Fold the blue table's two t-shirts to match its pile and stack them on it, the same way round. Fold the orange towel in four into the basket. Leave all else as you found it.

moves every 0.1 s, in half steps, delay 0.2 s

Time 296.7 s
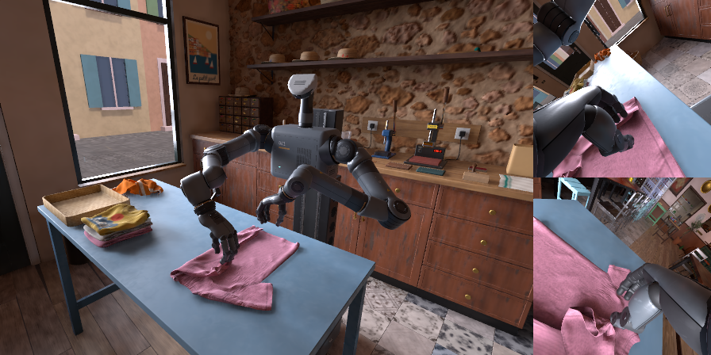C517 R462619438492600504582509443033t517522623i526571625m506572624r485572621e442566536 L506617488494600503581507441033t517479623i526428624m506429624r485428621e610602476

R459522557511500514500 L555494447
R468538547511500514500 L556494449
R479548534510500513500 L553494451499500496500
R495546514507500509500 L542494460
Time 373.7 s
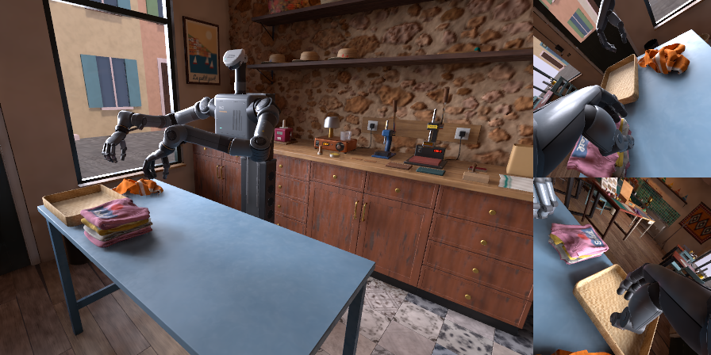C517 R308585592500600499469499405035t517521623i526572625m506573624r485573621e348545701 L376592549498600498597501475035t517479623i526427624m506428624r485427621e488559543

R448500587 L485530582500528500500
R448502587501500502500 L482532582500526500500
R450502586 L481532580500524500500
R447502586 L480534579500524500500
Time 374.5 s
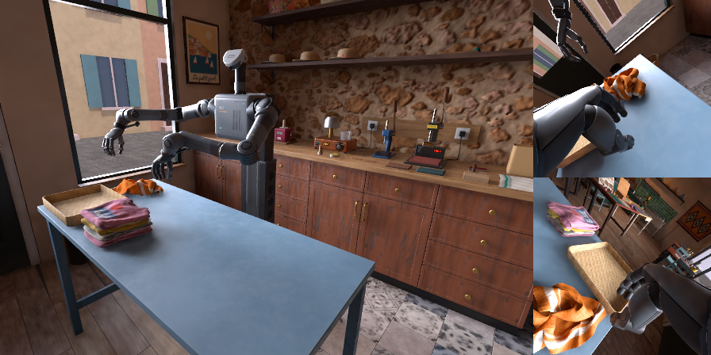C517 R286585629500600499469499405035t517521623i526572625m506573624r485573621e355538717 L369606585499600499580501440035t517479623i526427624m506428624r485427621e474565551

hold
hold
hold
hold
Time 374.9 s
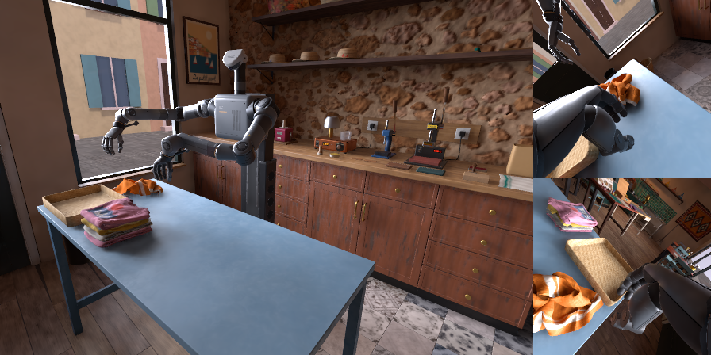C517 R283585634500600499469499405035t517521623i526572625m506573624r485573621e355538717 L367607589499600499577500436035t517479623i526427624m506428624r485427621e472565552

hold
R498500501
hold
hold
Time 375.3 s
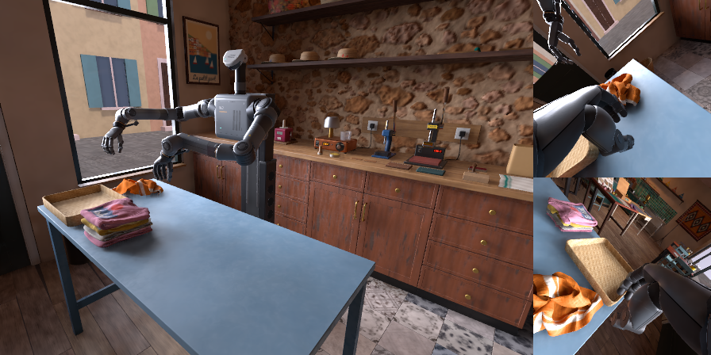C517 R283585634500600499469499405035t517521623i526572625m506573624r485573621e355537717 L367607589499600499577500436035t517479623i526427624m506428624r485427621e472565552

hold
R500500500 L504502515500496500500t500499500r500503500
L507506530501490502500t501494500i500503500m500502500
R500500500 L508510544501482502500t500498500i500501500r500501500
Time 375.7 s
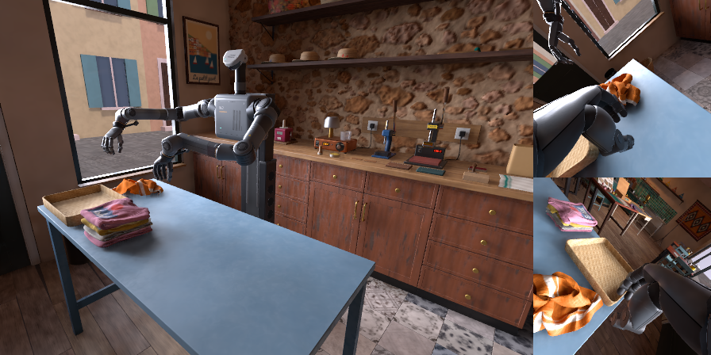C517 R283585634500600499469499405035t517521623i526572625m506573624r485573621e355538717 L367608590499600499578500437035t517479623i526427624m506428624r485428621e472566553

L507514552501478502500t500496500i500502500r500501500
L500518553501476504500t500490498i500506499m500504499
L495522549501476504500t500499500i500501500m500501500
L490524546501478502500t500503500
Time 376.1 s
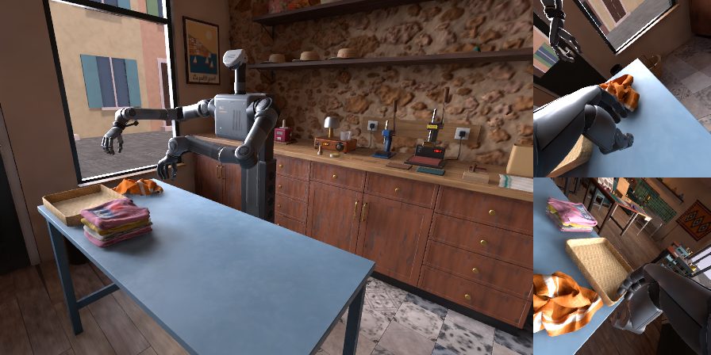C517 R283585634500600499469499405035t517521623i526572625m506573624r485573621e355538717 L368611601496600500588503452023t517471623i525432624m506431624r485430621e475572558

L485526539501478502500t500506501
L480528536502476503500
L477528533501476504500m500499500
L473530531500480503500
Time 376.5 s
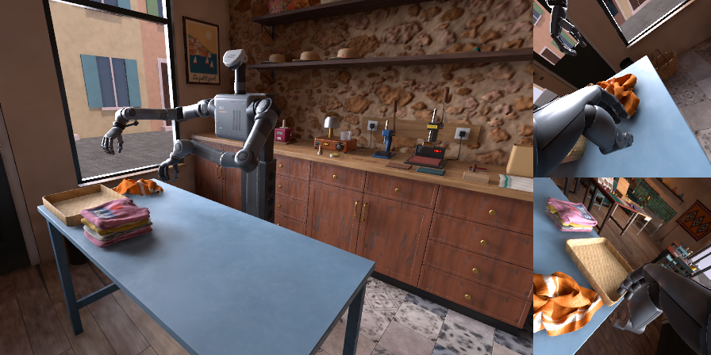C517 R283585634500600499469499405035t517521623i526572625m506573624r485573621e355538717 L364617610495600501595505469029t517476623i526430624m506431624r485430621e473579567

L466532528501484502500
L457538520501490502500
L451538512
L459532506e465486517
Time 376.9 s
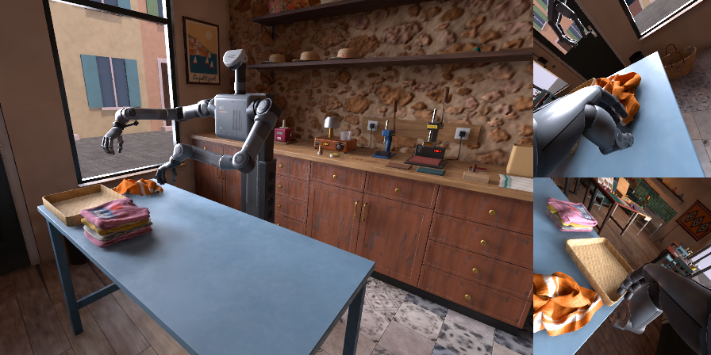C517 R283585634500600499469499405035t517521623i526572625m506573624r485573621e355538717 L357624615494600501597506478029t517476623i526430624m506430624r485430621e468582576

L471522502e471482502
L484510499e483488498
Le495496496
L500500500
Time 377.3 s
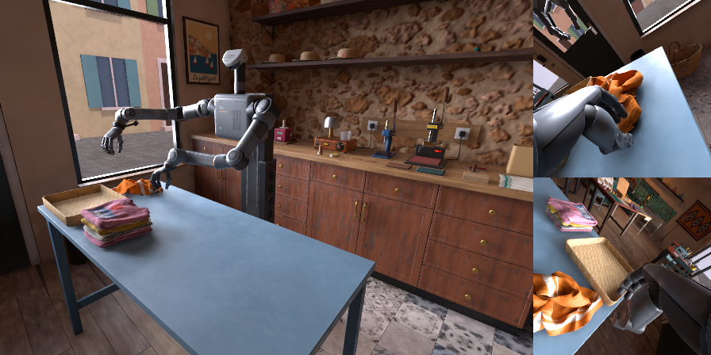C517 R283585634500600499469499405035t517521623i526572625m506573624r485573621e355537717 L350629616494600501597506478029t517476623i526430624m506430624r485430621e461579578

hold
L500502500
L497512500
L494524502e490494500
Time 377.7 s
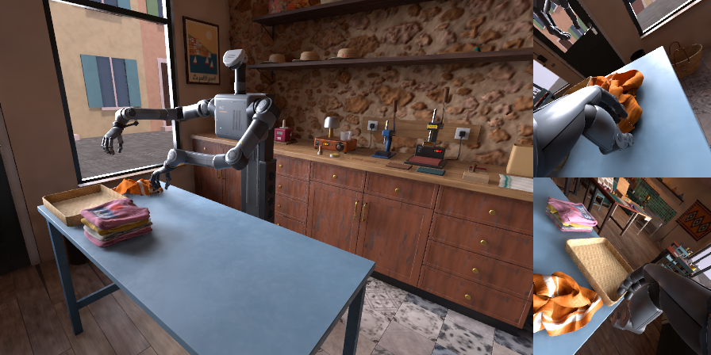C517 R283585634500600499469499405035t517521623i526572625m506573624r485573621e355537717 L350629616494600501597506478029t517476623i526430624m506430624r485430621e461578578

L491528502e482486493
L490526500e481484492
L493516500e489490496
L498506501e496496498
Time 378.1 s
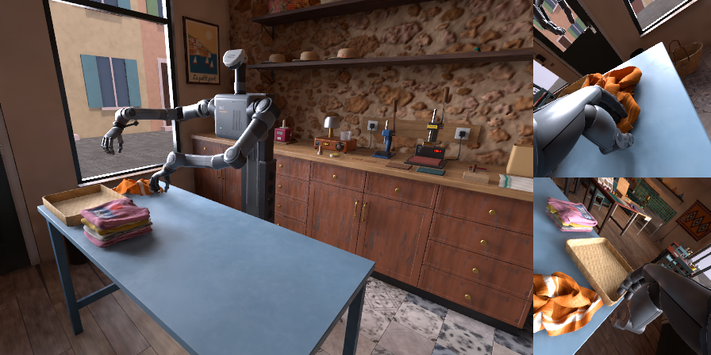C517 R283585634500600499469499405035t517521623i526572625m506573624r485573621e355538717 L349635616494600500597506478029t517476623i526430624m506430624r485430621e458576577

hold
hold
L500502500t500498500i500502500m500502500r500502500
L497502500t500495500i500504500m500505500r500504500e494492495
L496502501r500504500e488486491
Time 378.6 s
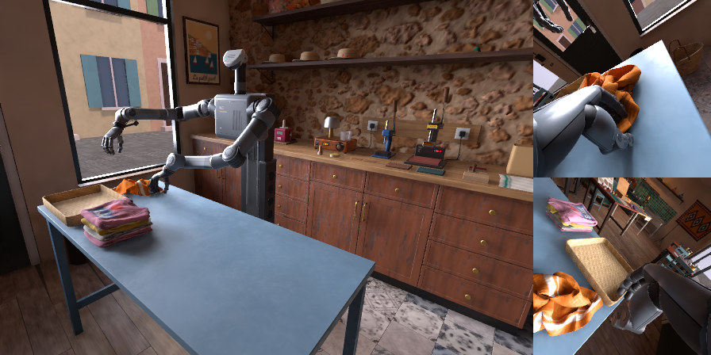C517 R283585634500600499469499405035t517521623i526572625m506573624r485573621e355538717 L348635616493600501597507478029t517476623i526430624m506430624r485430621e458576577

L493502500i500504500m500505500r500504500e488486494
L493502500t500496500i500504500m500505500r500504500e489488496
L496502501t500496500i500504500m500505500r500504500e490488493
L496502501t500496500i500504500m500505500r500504500e491490494
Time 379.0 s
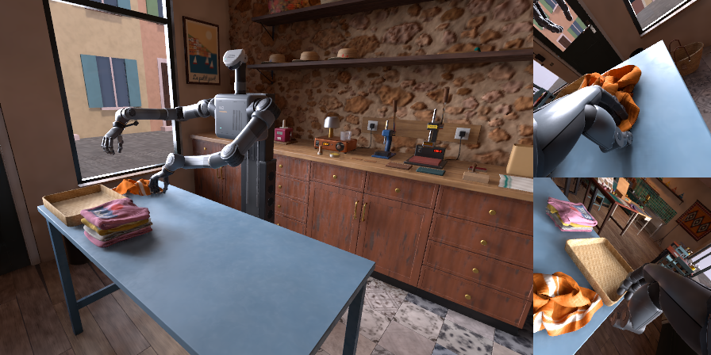C517 R283585634500600499469499405035t517521623i526572625m506573624r485573621e355537717 L347635617494600501597506478019t517472624i525436624m506436624r486436621e455572576

L494502499t500495500i500504500m500505500r500504500e489490496
L496502501t500494500i500504500m500505500r500504500e489488496
L496502501t500493499i500505500m500506499r500504500e489488496
L496504501t500497499i500505500m500502499r500504500e490488497
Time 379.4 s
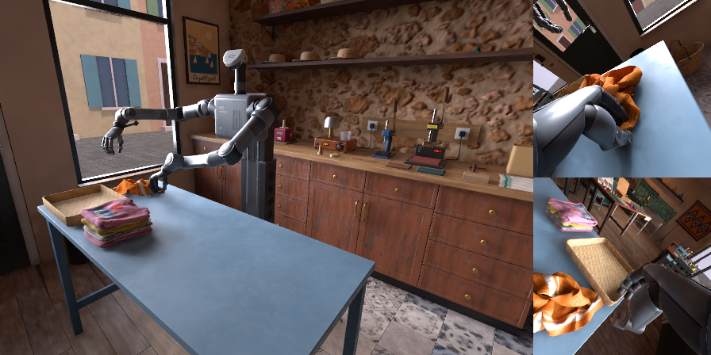C517 R283585634500600499469499405035t517521623i526572625m506573624r485573621e355537717 L346635617493600501597507478013t517470624i525440625m506440625r486441621e453570574

L496504501t500498499i500505500r500504500e490490497
L497502500i500505500r500504500
Li499506500r500504500
Li499506499r500504500
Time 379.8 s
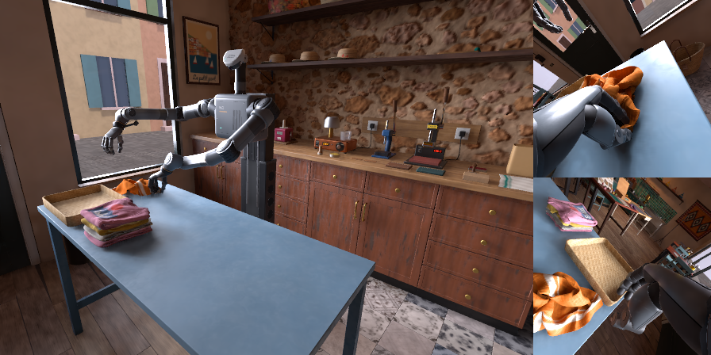C517 R283585634500600499469499405035t517521623i526572625m506573624r485573621e355538717 L345635617493600501597507478009t517469624i524445625m506442624r487445621e451568573

Lt500497500r500504500
Lt501484495i499508496m500504498
Lt503472490i499514494m500508497
Lt505464483i498519490m500510495r500502500
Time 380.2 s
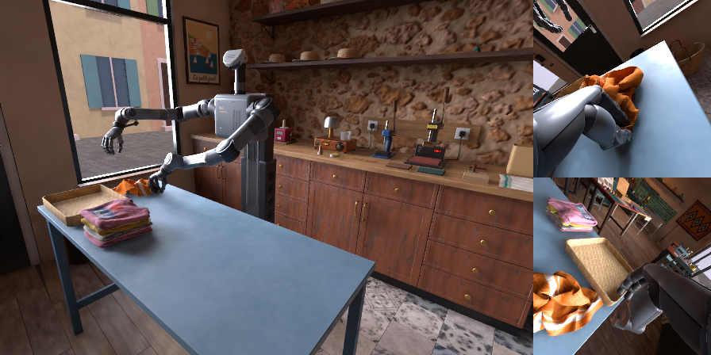C517 R283585634500600499469499405035t517521623i526572625m506573624r485573621e355538717 L345635617493600501597507478007t517469624i524449625m506442624r487449621e451568573

Lt505466484m500510496
Li498521490r500502500
Lt505467484m500510496
Li498522490
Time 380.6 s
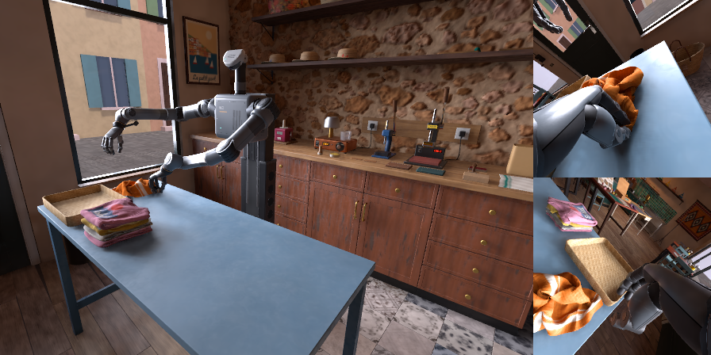C517 R283585634500600499469499405035t517521623i526572625m506573624r485573621e355538717 L345635617493600501597507478002t517464623i524448625m506443624r487451621e451568573

L502496496m500511495
L509466488t505466484i498523489
L515434481
L522420476r500501500
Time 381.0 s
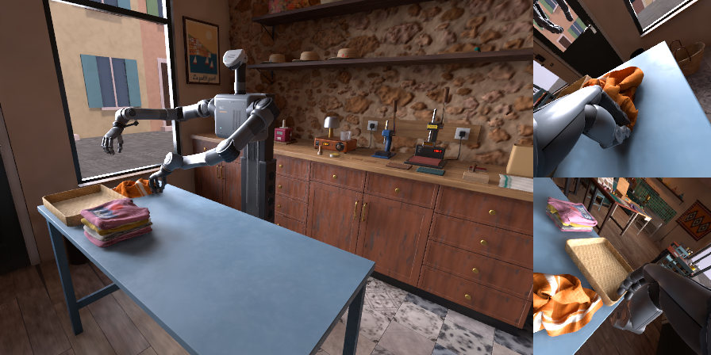C517 R283585634500600499469499405035t517521623i526572625m506573624r485573621e355538717 L346632616493600500597507478002t517465623i524449625m506444624r487452621e452567571

L526420475m500511495
L526422475e517466449
L528426474
L530426470
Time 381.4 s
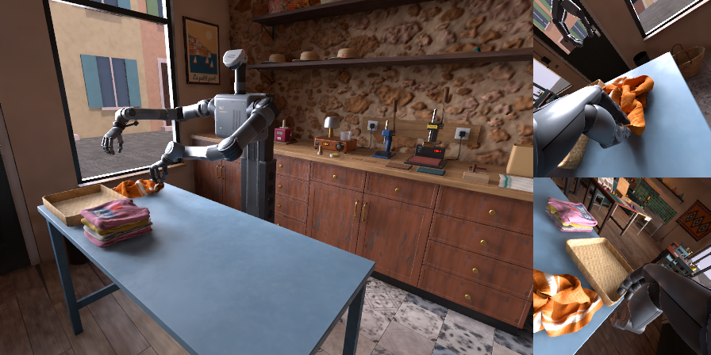C517 R283585634500600499469499405035t517521623i526572625m506573624r485573621e355538717 L352613610493600501597507479002t517465623i524448625m506444625r487452621e456561560

L531434471
L518460481
Li498523489
hold
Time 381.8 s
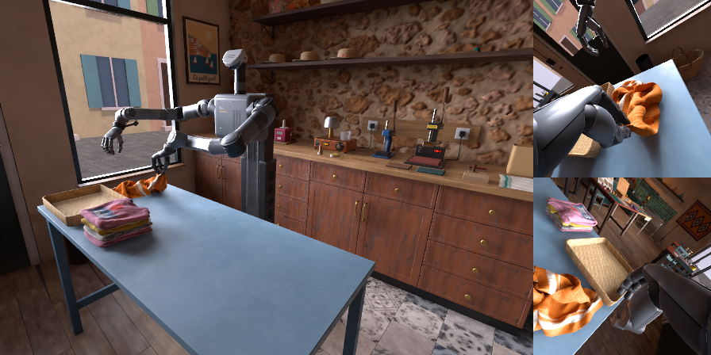C517 R283585634500600499469499405035t517521623i526572625m506573624r485573621e355538717 L357602605493600501597507478002t517465623i524448625m506444625r487452621e461556552

hold
Lt505465483m500511495
hold
L502500499
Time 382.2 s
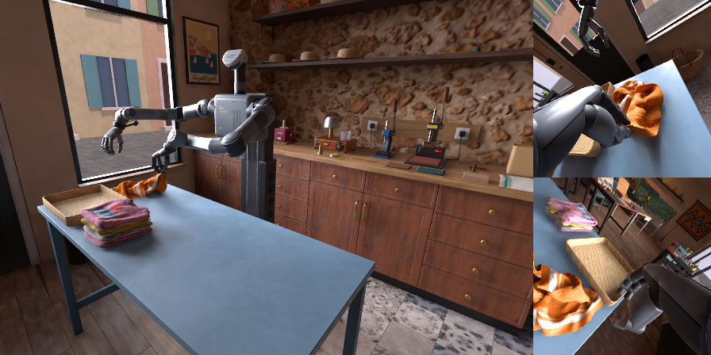C517 R283585634500600499469499405035t517521623i526572625m506573624r485573621e355538717 L356602605493600501597507478002t517465623i524449625m506444625r487452621e461556552

L502502499
hold
hold
hold
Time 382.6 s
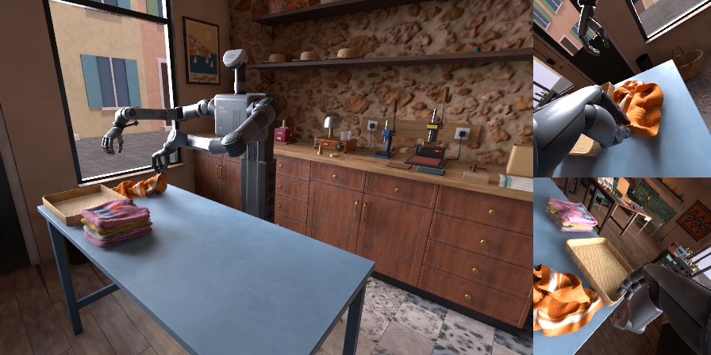C517 R283585634500600499469499405035t517521623i526572625m506573624r485573621e355537717 L357602605493600501597507478002t517465623i524449625m506444625r487452621e461556552

hold
L510482493
L518460484500500503500
L528440474500500507500
L536426468502500509500
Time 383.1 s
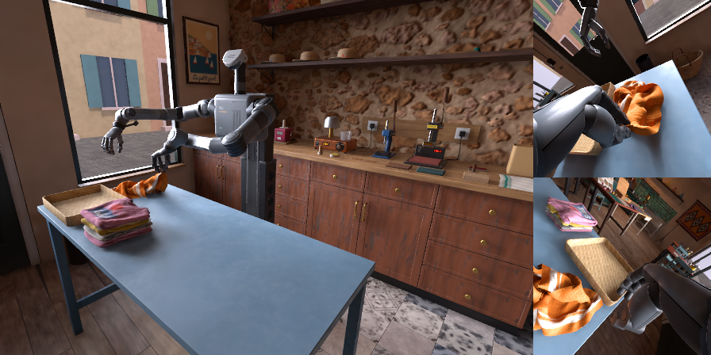C517 R283585634500600499469499405035t517521623i526572625m506573624r485573621e355537717 L359597603492600501597508478002t517465623i524449625m506444625r487452621e463555550

L542420463502500509500e547466459
L544422462503500508500
L544424459503500508500
L547428456500500507500
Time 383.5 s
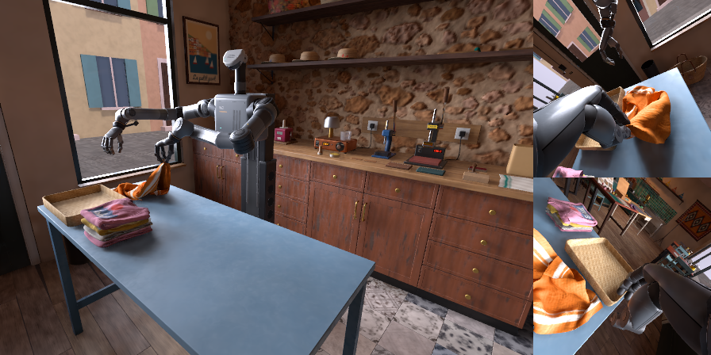C517 R283585634500600499469499405035t517521623i526572625m506573624r485573621e355537717 L367582596485599502597515479002t517465623i524449625m506444625r487452621e474549541

L549432452500502507500m500512494
L552436450502500509500
L556440447502496509500
L557442446502494509500
